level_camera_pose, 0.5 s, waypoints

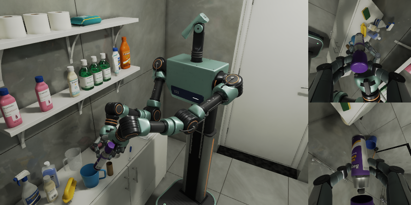R -241 708 788, -17 74 -65, 85 44 29, 35, tips 0 -26 144, 12 26 146, -12 26 146. L -196 635 770, -45 77 46, -85 -52 4, 33, tips 0 26 145, 12 -24 146, -12 -25 146. Camera 1135, 0 47 88, 100 0 0
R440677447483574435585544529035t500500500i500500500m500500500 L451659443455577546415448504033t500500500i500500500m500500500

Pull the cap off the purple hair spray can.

R439677448483574435585545529020t500530487i500475491m500475492 L452658442455576547415448503018t500469487i500524491m500524491
